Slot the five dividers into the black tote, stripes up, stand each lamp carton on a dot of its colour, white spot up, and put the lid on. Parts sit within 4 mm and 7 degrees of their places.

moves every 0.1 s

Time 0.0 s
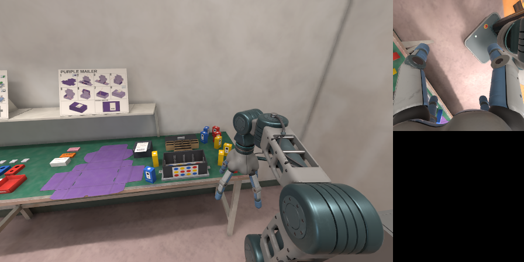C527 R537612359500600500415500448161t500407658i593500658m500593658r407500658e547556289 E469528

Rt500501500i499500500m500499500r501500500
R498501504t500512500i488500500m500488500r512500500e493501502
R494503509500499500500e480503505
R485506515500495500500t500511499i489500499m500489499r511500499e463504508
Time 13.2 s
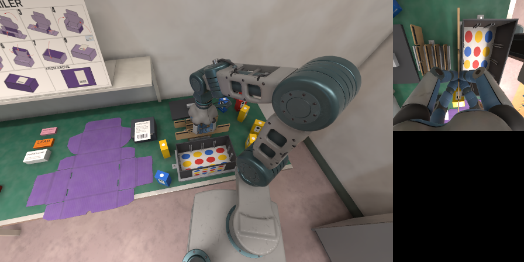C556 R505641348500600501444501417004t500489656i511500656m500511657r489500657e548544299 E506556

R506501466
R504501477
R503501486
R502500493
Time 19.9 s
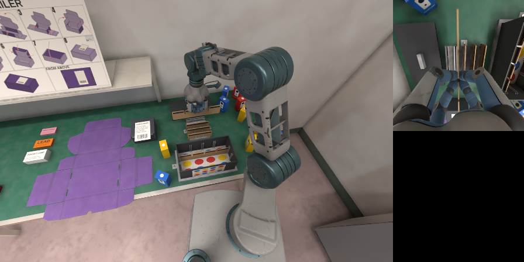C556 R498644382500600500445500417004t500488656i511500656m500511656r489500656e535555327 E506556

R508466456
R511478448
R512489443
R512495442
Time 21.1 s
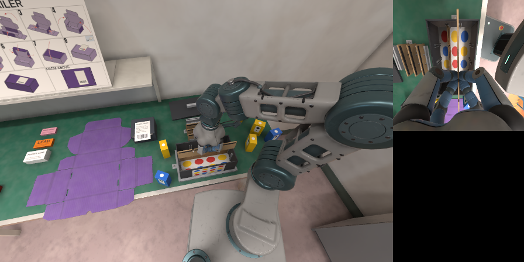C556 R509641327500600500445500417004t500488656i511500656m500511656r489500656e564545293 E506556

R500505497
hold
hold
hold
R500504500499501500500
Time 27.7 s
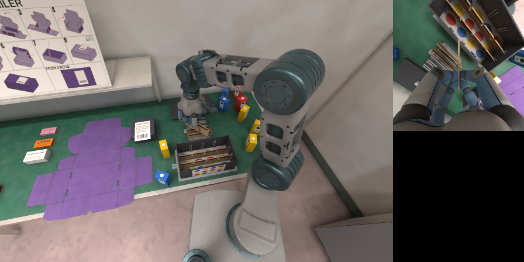C556 R493640358500600500401500485004t500489656i511500657m500511657r489500657e542548312 E507556

R499500470500533500500
R499500470499533500500
R499501471499531500500
R498502472499528500500
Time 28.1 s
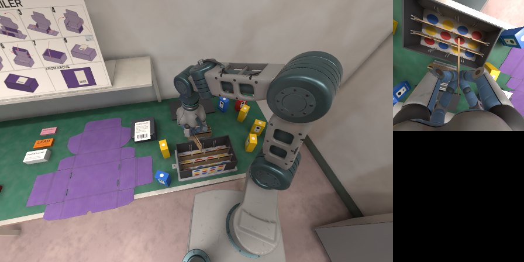C556 R493640345500600501405500532004t500489656i511500657m500511657r489500657e545546305 E506556

R499502473499522500500
R500502475499515500500
R499503481500509500500
R499503487
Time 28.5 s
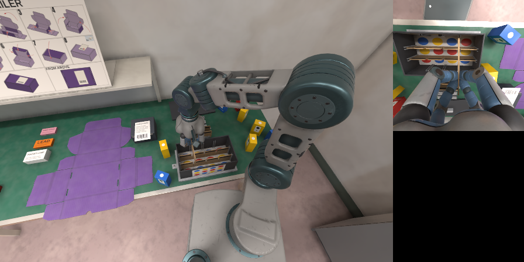C556 R492641335500600501416500555004t500489656i511500657m500511657r489500657e548545302 E506556

R500502494499501500500
hold
hold
hold
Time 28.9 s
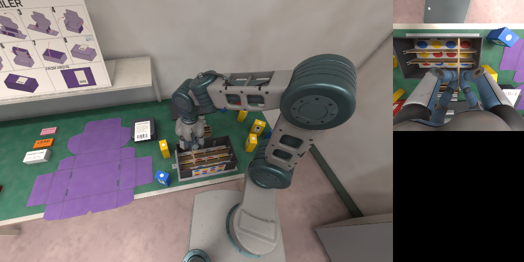C556 R492642333500600500417500555004t500489656i511500657m500511657r489500657e549545301 E506556

R501504500500500501500
R502509500501499501500
R502514500
R500518500
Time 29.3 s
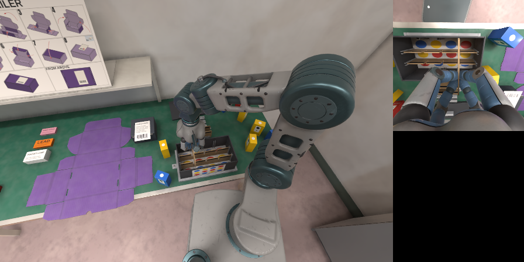C556 R493645334499600501416499555004t500489656i511500657m500511657r489500657e548545302 E506556

R500522500
R500525500e491506507
R500527500e489507508
R501528500
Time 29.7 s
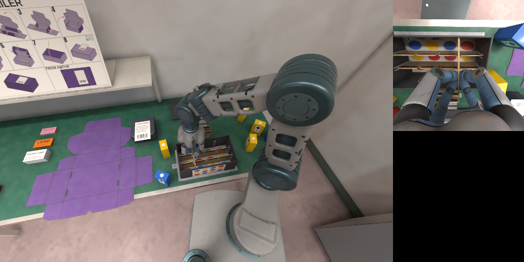C556 R493656334500600501416499555004t500489656i511500657m500511657r489500657e543547305 E507556

R500525500
R500519500t500515491
R501510499
hold
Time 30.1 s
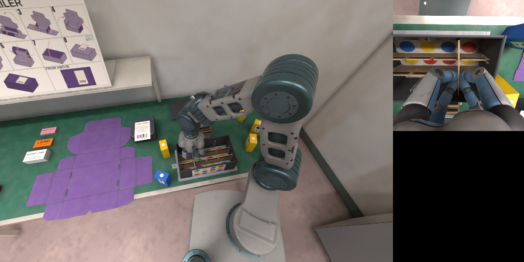C556 R493664333500600501416499555004t500489656i511500657m500511657r489500657e538548308 E506556

R500500500
hold
Rt500511494i481500488m500481488r518500489
Rt500504498i493500497m500493497r506500497
R500499500t500499500i501500500m500501500r499500500
R500498500t500497500i503500500m500503500r497500500
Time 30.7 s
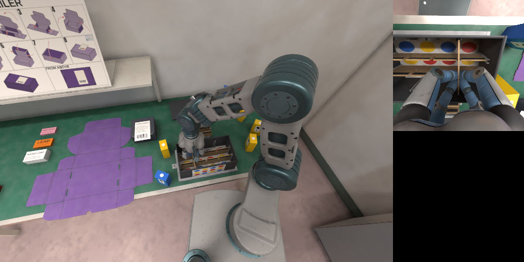C556 R493664333499600501416499555006t500487657i513500657m500513657r487500657e539548308 E506556

R500497500t500495499i505500499m500505499r496500499
R500490500t500494500i506500500m500506500r494500500
R500481501500498500500t500495501i506500500m500506500r494500500
R500469503500488500500i503500501m500503501r497500501
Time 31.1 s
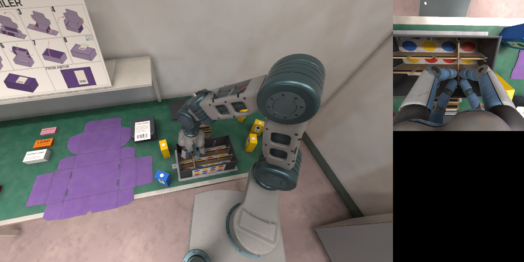C556 R493659334499600501416499554019t500481657i519500657m500519657r482500657e541547306 E506556

R500460506500478500500m500501500
R501462512500471500500
R502471520500467499500
R502484529500466499500
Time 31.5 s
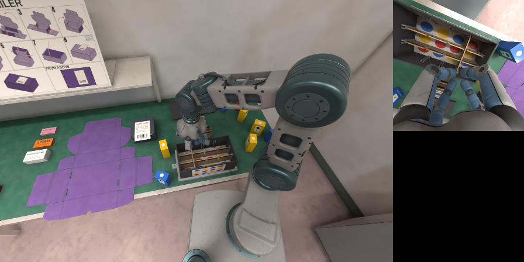C556 R493644339499600501402499517020t500480657i520500658m500520657r480500658e548546304 E506556

R502495534500466499500
R502503536500466499500
R502507537500465499500
R502510536500465500500
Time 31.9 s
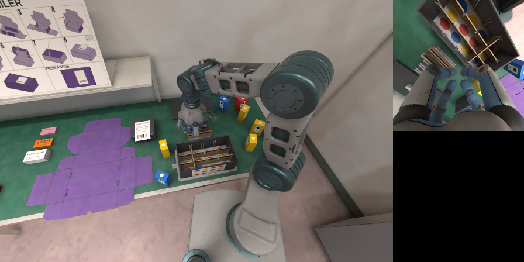C556 R494644354500600499406500467020t500480657i520500658m500519657r480500658e543548311 E506556

R503514534501466500500
R502519529501468500500
R501523524501470500500
R501529519501476500500
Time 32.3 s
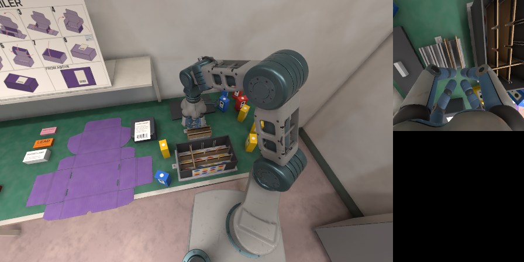C556 R495652366500600499431499427020t500480657i520500658m500519657r480500658e538553320 E506556

R501533513501483500500
R500531507501491500500
R500526502501496500500
R500518499
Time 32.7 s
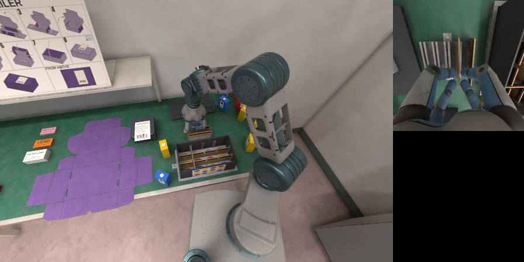C556 R495665370501600499445500417020t500480657i520500658m500519657r480500658e533558326 E506556

R500511499
R500505500
hold
hold
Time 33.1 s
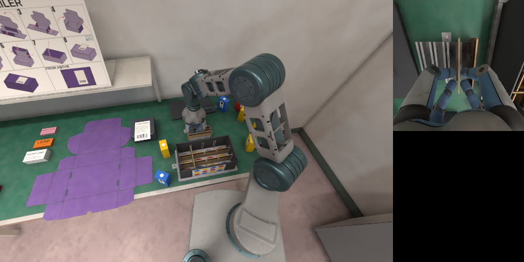C556 R495668370500600500445500417020t500480657i520500658m500519657r480500658e532558327 E506556

R501502500t500505500i494500500m500496500r505500500
R502504500
Rt500505500i494500500m500496500r505500500
Rt500505500i494500500m500496500r505500500
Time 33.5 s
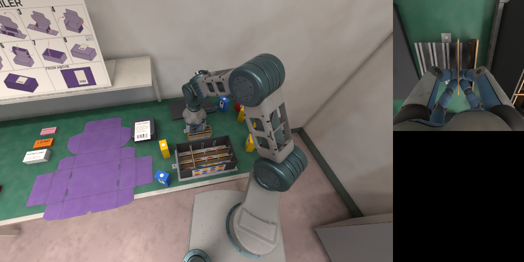C556 R495669370500600500445500417011t500485658i514500658m500516657r485500658e532559327 E506556

Rt500505500i494500500m500496500r505500500
Rt500500499i499500499m500495500r501500499
Rt500505497i492500495m500494497r507500496
R500496500t500512494i482500489m500485491r517500490
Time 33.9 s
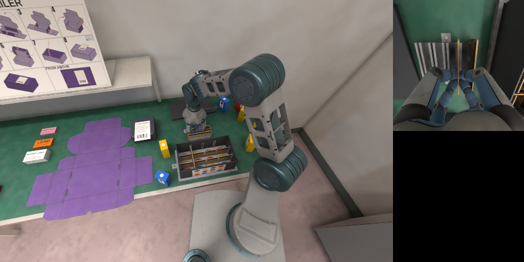C556 R496668370500600500444500417007t500487657i513500658m500513657r487500657e533559327 E506556

R500489500t500517490i473500483m500477484r526500484
R500479500t500517490i472500482m500476484r526500483
R500470500
R500459500i474500483
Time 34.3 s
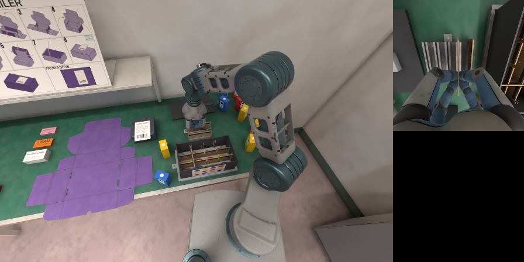C556 R496658370500600500444500417004t500489657i511500657m500512656r489500657e535556324 E506556

R500452499500503500500
R502456494500515500500
R505466488500527500500
R506479482499532500500
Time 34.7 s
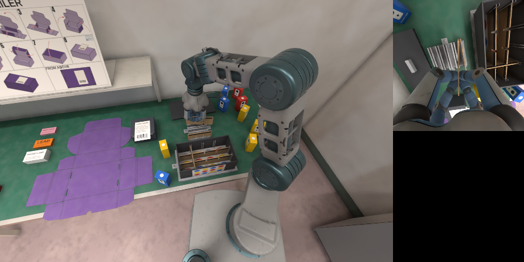C556 R497641367500600501425500434004t500489657i511500657m500512656r489500657e541550317 E507556

R507489478499533500500
R508496477499533500500
R509499476499534500500
R509500476499534500500
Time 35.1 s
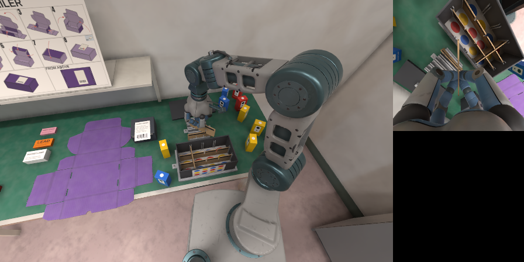C556 R500640356500600500402500478004t500489657i511500657m500512656r489500657e546547309 E506556

R508500476500533500500
R508500476500533500500
R508500476499533500500
R507500478499531500500
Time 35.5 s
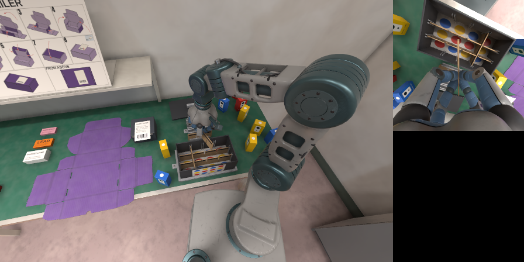C556 R504640346500600501404499526004t500489657i511500657m500512656r489500657e552545302 E506556

R507500480499527500500
R507501480499522500500
R507503480499516500500
R506504484499510500500
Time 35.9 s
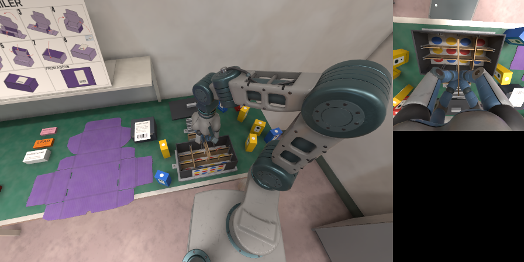C556 R507640338500600501415499553004t500489657i511500657m500512656r489500657e557544297 E506556

R504505490499505499500
hold
hold
R500500500
hold
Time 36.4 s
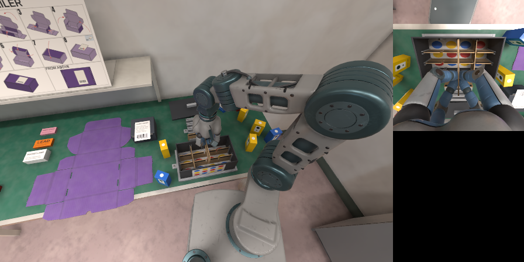C556 R507642336500600500417500555004t500489657i511500657m500512656r489500657e558544297 E506556

R500501500
R500504499502500501500
R501508498503500501500
R502513498502500501500
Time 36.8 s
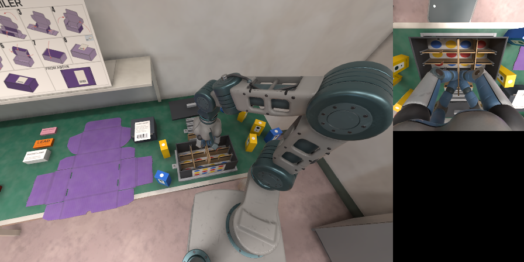C556 R507644336499600502417498555004t500489657i511500657m500512656r489500657e559544296 E506556

R500519499
R500523500
R500524500i474499483r525499484
R500526500i474499483r525499484
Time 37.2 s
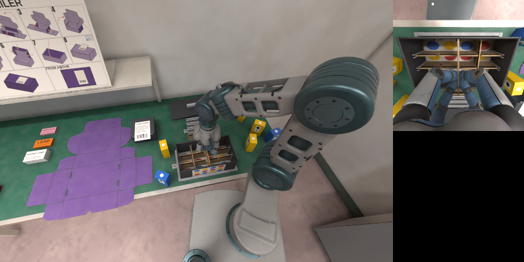C556 R508654336499600502417498556004t500489657i511500657m500512656r489500657e554544299 E506556

R500528500i474499483r525499484e487505513
R500525500i474499483r525499484
R501519500i474499483r525499484
R500511500i474499483r525499484
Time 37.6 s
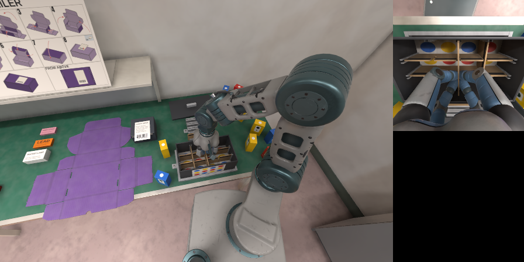C556 R508663336499600502417498555004t500489657i511500657m500512656r489500657e549546304 E506556

Ri474499483r525499484
Ri474498483r525498484
Ri474498483r525498484
Rt500512493i480499488m500482489r519499488
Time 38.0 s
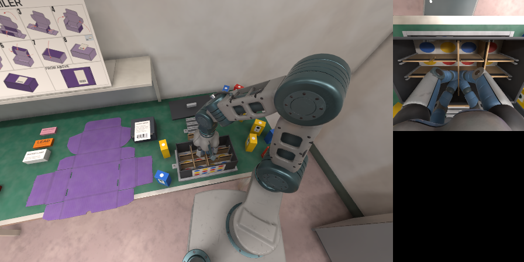C556 R508664336499600503417498555004t500489657i511500657m500512656r489500657e548546305 E507556

Rt500504498i493500497m500494497r507500497
R500499500t500499500i501500500m500501500r499500500
R500498500t500497500i503500500m500503500r497500500
R500497500t500495499i505500499m500505499r495500499
R500491500t500494500i507500500m500506500r494500500
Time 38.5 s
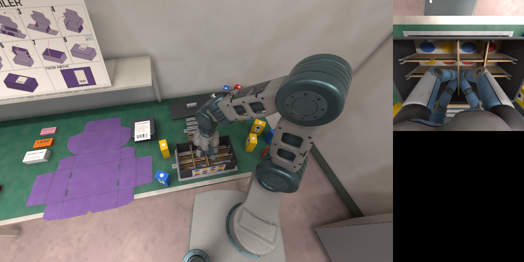C556 R508663336499600503417498555011t500485657i515500658m500515657r485500657e549546304 E506556

R500482500500497500500t500495501i506500500m500506501r494500500
R499473502500487500500i503500500m500503501r497500501
R498469505500477500500
R495473511500471499500
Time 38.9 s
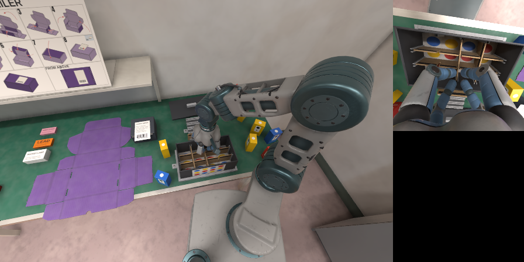C556 R507653337498600503408497540021t500480658i520500657m500520657r480500658e555545300 E506556

R493481517499467499500
R491491521499466499500
R490498524500467499500
R490503525500467499500
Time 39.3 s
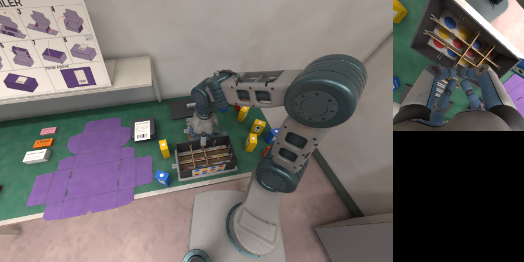C556 R504648345499600501400499492021t500480658i520500657m500520657r480500658e551546304 E506556

R489505525500466500500
R490507524500466500500
R490509523501467500500
R491512520501469499500
